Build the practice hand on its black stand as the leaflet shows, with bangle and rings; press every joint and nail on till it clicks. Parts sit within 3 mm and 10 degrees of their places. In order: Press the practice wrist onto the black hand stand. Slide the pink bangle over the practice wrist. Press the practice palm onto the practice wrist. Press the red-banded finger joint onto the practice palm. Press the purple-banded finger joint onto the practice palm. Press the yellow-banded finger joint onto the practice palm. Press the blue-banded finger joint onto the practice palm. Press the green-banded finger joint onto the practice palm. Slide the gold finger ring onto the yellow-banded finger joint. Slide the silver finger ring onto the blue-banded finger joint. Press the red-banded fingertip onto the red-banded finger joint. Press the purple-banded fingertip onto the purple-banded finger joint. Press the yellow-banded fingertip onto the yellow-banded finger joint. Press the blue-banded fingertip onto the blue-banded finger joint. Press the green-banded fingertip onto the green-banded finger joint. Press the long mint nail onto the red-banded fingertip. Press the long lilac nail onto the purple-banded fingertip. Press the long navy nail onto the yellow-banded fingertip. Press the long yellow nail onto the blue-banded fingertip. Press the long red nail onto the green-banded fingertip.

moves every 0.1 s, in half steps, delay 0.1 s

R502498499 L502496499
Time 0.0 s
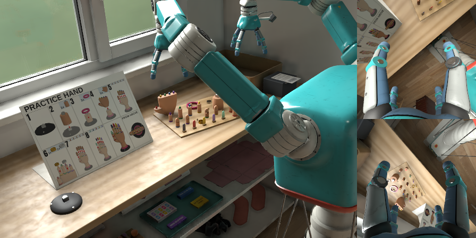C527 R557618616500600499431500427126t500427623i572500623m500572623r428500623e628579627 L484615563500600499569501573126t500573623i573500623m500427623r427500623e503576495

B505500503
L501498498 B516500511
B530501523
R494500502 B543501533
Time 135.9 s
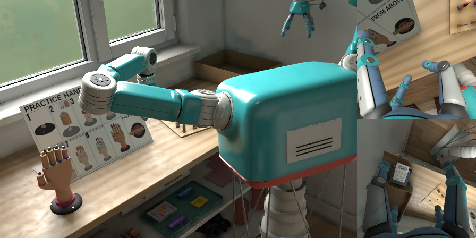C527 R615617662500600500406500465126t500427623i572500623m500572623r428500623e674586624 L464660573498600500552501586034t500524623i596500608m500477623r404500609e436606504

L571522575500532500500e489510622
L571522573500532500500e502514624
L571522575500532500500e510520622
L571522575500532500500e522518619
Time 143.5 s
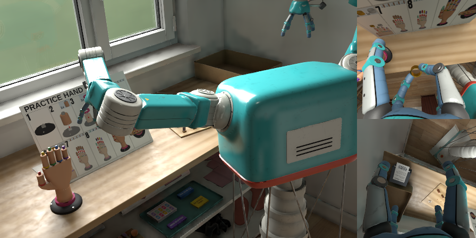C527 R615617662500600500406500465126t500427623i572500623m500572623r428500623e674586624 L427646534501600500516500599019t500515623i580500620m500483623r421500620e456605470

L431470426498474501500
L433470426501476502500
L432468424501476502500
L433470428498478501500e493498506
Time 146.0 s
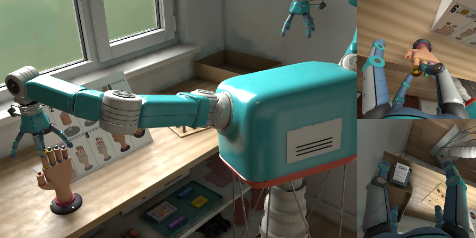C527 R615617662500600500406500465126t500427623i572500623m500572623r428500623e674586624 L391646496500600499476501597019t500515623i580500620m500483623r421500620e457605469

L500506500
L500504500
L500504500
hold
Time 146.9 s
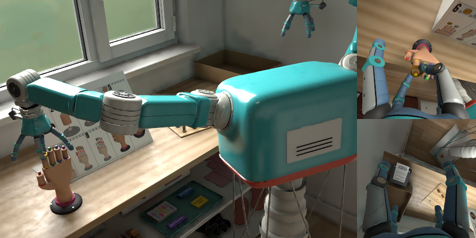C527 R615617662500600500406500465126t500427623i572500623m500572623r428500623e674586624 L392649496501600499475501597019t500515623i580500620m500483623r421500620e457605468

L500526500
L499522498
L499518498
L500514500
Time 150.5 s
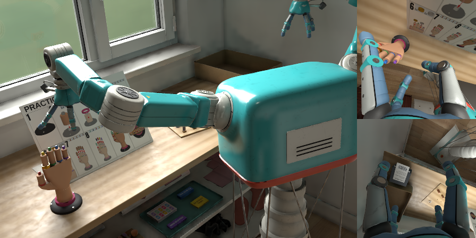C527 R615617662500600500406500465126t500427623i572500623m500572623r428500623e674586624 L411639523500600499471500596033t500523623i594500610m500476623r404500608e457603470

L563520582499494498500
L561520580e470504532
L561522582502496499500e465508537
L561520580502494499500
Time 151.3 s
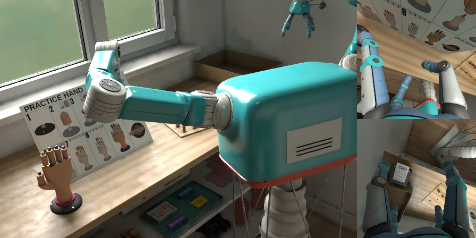C527 R615617662500600500406500465126t500427623i572500623m500572623r428500623e674586624 L438649559499600499464501593033t500523623i594500610m500476623r404500608e444604487

L563520582500494500500
L561520580500494500500
L561520580
L561520580502496499500e484514604
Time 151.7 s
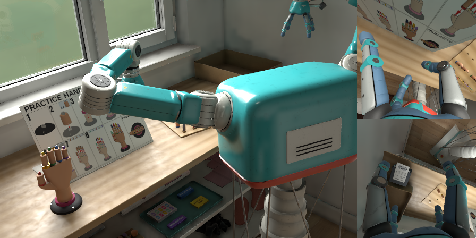C527 R615617662500600500406500465126t500427623i572500623m500572623r428500623e674586624 L452655577499600499460501592033t500523623i594500610m500476623r404500608e435608507

L561520580500494500500e494512608
L562520580500494500500e500520608
L561522580502494499500e507524604
L561520580502494499500e518520605
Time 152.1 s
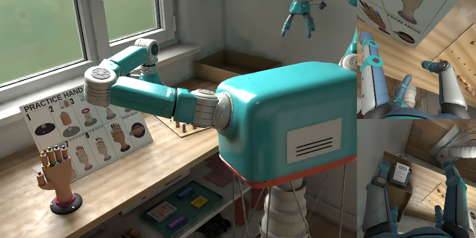C527 R615618662500600500406500465126t500427623i572500623m500572623r428500623e674586624 L466660595499600499457501590033t500523623i594500610m500476623r404500608e433612531

L562520580500496500500
L562520580500496500500
L561520580502496499500
L560520579502496499500
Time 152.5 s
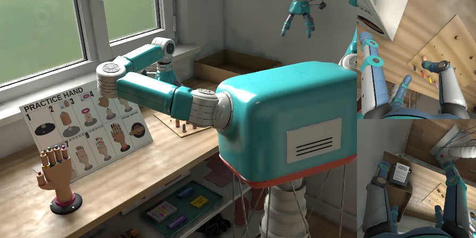C527 R615618662500600500406500465126t500427623i572500623m500572623r428500623e674586624 L479665613500600499454501589033t500523623i594500610m500476623r404500608e439616554

L562520578502496501500
L562520580501494502500
L562520580500494500500
L562520580502496499500
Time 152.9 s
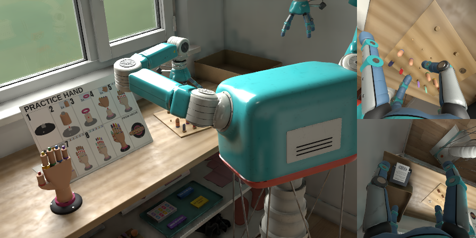C527 R615618662500600500406500465126t500427623i572500623m500572623r428500623e674586624 L493670631499600499450501587033t500523623i594500610m500476623r404500608e450620573

L560520579502496499500
L561522580
L562522580502496499500
L559524577
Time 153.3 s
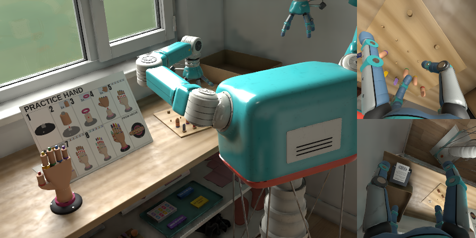C527 R615617662500600500406500465126t500427623i572500623m500572623r428500623e674586624 L506675649500600498448501585033t500523623i594500610m500476623r404500608e468624588

L553528570502496501500
L547530561
L540532551502498499500
L526534534502498499500
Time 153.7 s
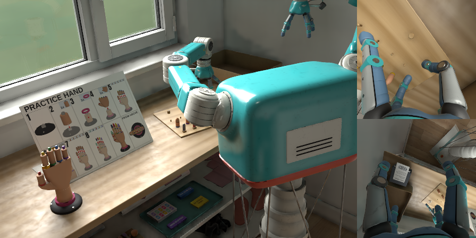C527 R615618662500600500406500465126t500427623i572500623m500572623r428500623e674586624 L518682665499600499446501584033t500523623i594500610m500476623r404500608e491628598

L514532519
L505526509
L501518502
hold
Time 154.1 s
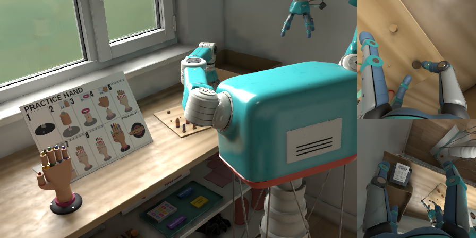C527 R615617662500600500406500465126t500427623i572500623m500572623r428500623e674586624 L522689670500600499445500583033t500523623i594500610m500476623r404500608e505632600

hold
hold
L500506500
L500514500
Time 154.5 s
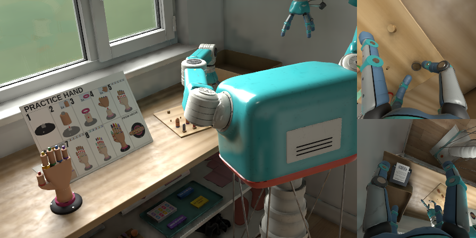C527 R615617662500600500406500465126t500427623i572500623m500572623r428500623e674586624 L522691670499600499445500583033t500523623i594500610m500476623r404500608e505633600

L499516498
L499514498
L501510498
L501506498
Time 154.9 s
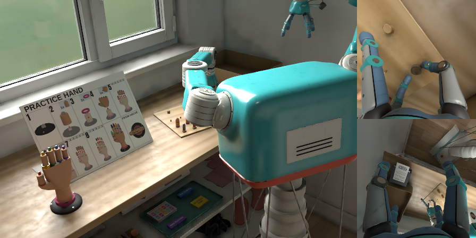C527 R615618662500600500406500465126t500427623i572500623m500572623r428500623e674586624 L522694670500600499445500583033t500523623i594500610m500476623r404500608e506635600

hold
L500500500500498500500t500501500
hold
hold
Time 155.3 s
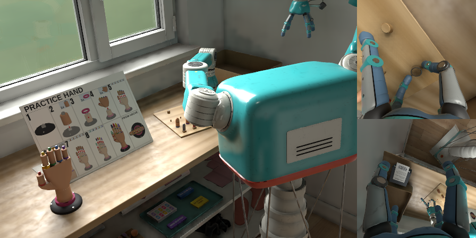C527 R615617662500600500406500465126t500427623i572500623m500572623r428500623e674586624 L522695670500600499444500583033t500523623i594500610m500476623r404500608e506635600

Lt500497500i502500498m500504500
Lt500496500m500505500
hold
Lt500496500m500505500
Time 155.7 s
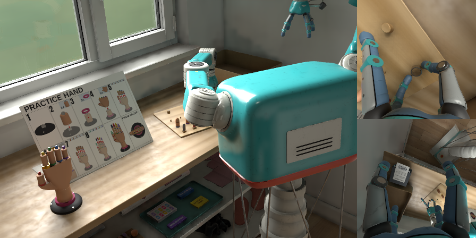C527 R615617662500600500406500465126t500427623i572500623m500572623r428500623e674586624 L522695670500600499444501583031t500522623i594500610m500477623r404500608e507635600

Lt500496501m500506500
hold
Lt500495500m500507499
Lt500494500m500508499
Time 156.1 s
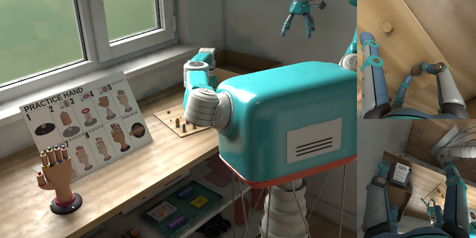C527 R615617662500600500406500465126t500427623i572500623m500572623r428500623e674586624 L522695670500600499444501583026t500517624i594500611m500478624r404500608e507635600

Lt500494500m500508499
Lt500495500m500508499
Lt500497498i502500498m500508497
Lt500494496i499500500m500513494r503500502
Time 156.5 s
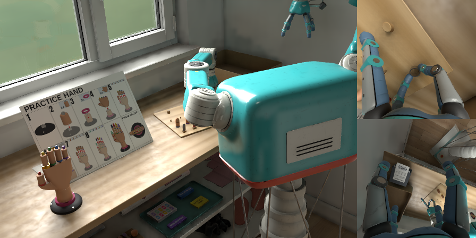C527 R615617662500600500406500465126t500427623i572500623m500572623r428500623e674586624 L522695670500600499444501583020t500513624i594500611m500479625r404500608e507635600

Lt500495496i497500503r506500505
L498502501t500494497i496500503m500514494
L498498501i497500502m500513495r505500504
L498486501t500493497i497500502r505500504
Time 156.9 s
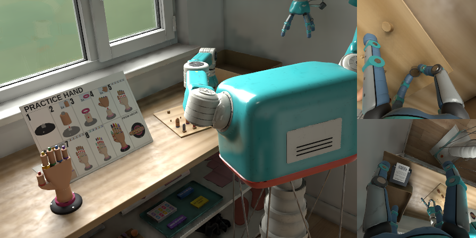C527 R615617662500600500406500465126t500427623i572500623m500572623r428500623e674586624 L522695670500600499444501583018t500512623i590500614m500480624r408500612e507635600

L498474501i496500503r505500504
L499468498i495500503r506500504
L501472498r503500502
L501482498
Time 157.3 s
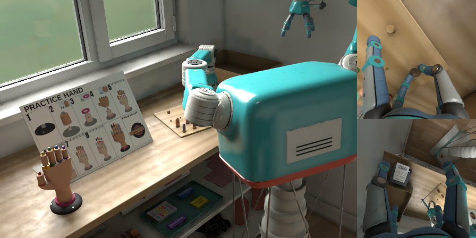C527 R615617662500600500406500465126t500427623i572500623m500572623r428500623e674586624 L522691670499600499444500583018t500513623i586500617m500481624r413500616e505633600

Li497500502r501500501
hold
hold
L496482495r498500499
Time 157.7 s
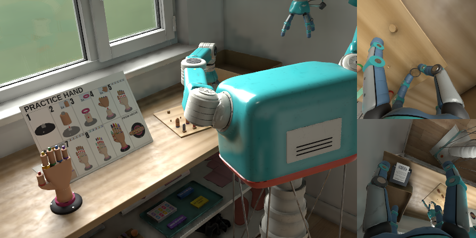C527 R615617662500600500406500465126t500427623i572500623m500572623r428500623e674586624 L522689670500600499444500583018t500513623i582500619m500481624r415500618e505632600

L490468486
L477460469500502500500
L465458452
L455458436500502500500
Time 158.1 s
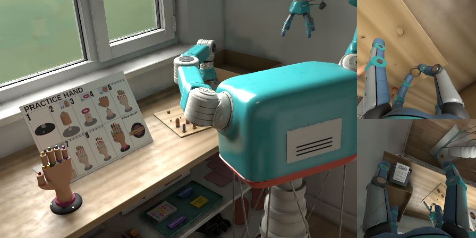C527 R615618662500600500406500465126t500427623i572500623m500572623r428500623e674586624 L519684667499600499445500583018t500513623i581500620m500481624r415500617e495629599

L447460424
L442464415499502498500
L440468413499504498500
L437470412
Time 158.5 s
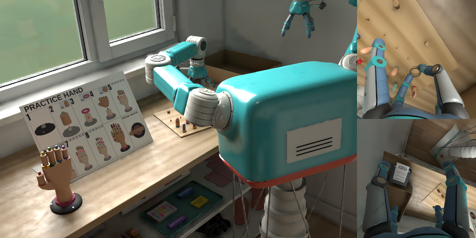C527 R615617662500600500406500465126t500427623i572500623m500572623r428500623e674586624 L508676651500600500445500584018t500513623i581500620m500481624r415500617e470624590

L439472411
L440472413498502501500
L438472414498504501500
L438470414
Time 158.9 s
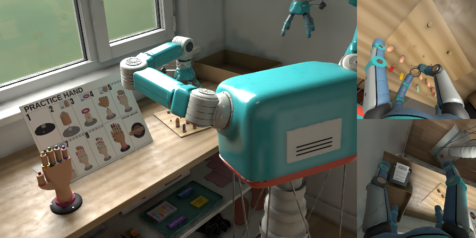C527 R615617662500600500406500465126t500427623i572500623m500572623r428500623e674586624 L494670632499600500447499585018t500513623i581500620m500481624r415500617e451620574

L438470414499504498500
L438472414
L438472414498502501500
L440472413498502501500
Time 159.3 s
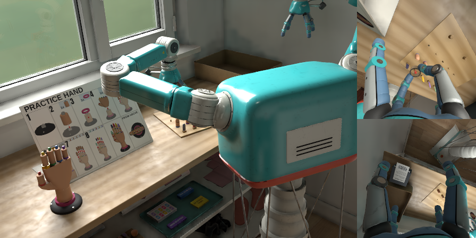C527 R615617662500600500406500465126t500427623i572500623m500572623r428500623e674586624 L480664614500600500449500586018t500513623i581500620m500481624r415500617e439617554

L440470413500504500500e478474396
L437470412t500492496i501500499m500511496e486470387
L438470414498504501500
L438472416
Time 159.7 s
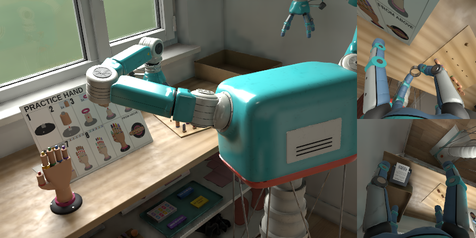C527 R615618662500600500406500465126t500427623i572500623m500572623r428500623e674586624 L466658595500600500451500587018t500513623i581500620m500481624r415500617e433611530

L438472414500502500500i499500500
L437472412500502500500
L440472413499504498500i497500501
L438470414
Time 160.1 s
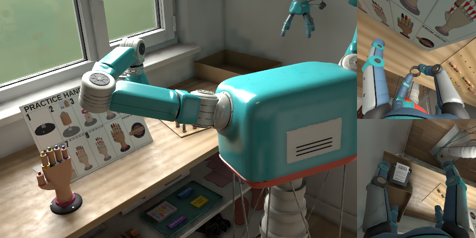C527 R615617662500600500406500465126t500427623i572500623m500572623r428500623e674586624 L452653576500600500453500588018t500512623i581500619m500481624r415500617e436607506

L438472416500502500500
L438472414498502501500
L440472413498504501500
L437472412e541498438
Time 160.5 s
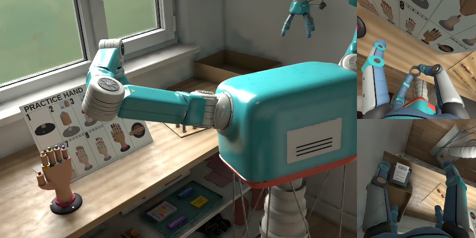C527 R615617662500600500406500465126t500427623i572500623m500572623r428500623e674586624 L439647557501600500455501589018t500512623i578500620m500481624r415500617e445603486

L438472414501502502500e537504448
L438472414501502502500
L438470414500504500500
L438472416
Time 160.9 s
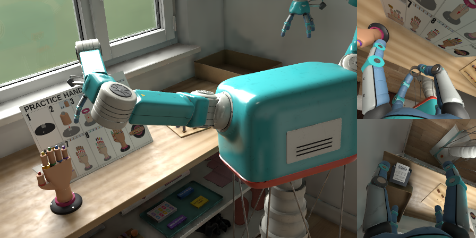C527 R615618662500600500406500465126t500427623i572500623m500572623r428500623e674586624 L425641538501600500456500590018t500512623i578500620m500481624r415500617e454603474

L438474416498502501500
L438476416498502501500e511504487
L440480415e505506490
L444490422501502502500
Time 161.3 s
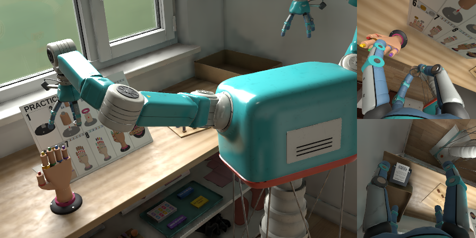C527 R615617662500600500406500465126t500427623i572500623m500572623r428500623e674586624 L411635520501600499458501591018t500512623i578500620m500481624r415500617e458603469

L452502433
L465516452498502501500
L480530473
L493530490
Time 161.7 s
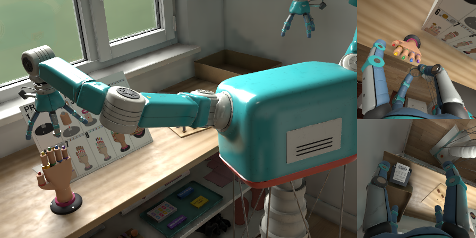C527 R615617662500600500406500465126t500427623i572500623m500572623r428500623e674586624 L400636505501600499459501591018t500512623i578500620m500481624r415500617e458603468

L499522496
L500512500
L500504500
hold
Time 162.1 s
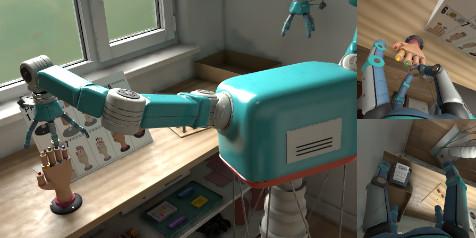C527 R615617662500600500406500465126t500427623i572500623m500572623r428500623e674586624 L399642504501600499459501591018t500512623i578500620m500481624r415500617e459604467

hold
L502504499
L502510501
L501510502
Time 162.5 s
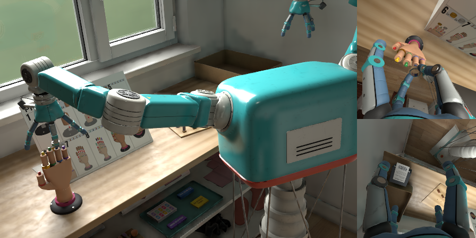C527 R615617662500600500406500465126t500427623i572500623m500572623r428500623e674586624 L399643504501600499459501591018t500512623i578500620m500481624r415500617e459604467

L500506500502498499500
L500506500
L499508498500500500500
L499506498
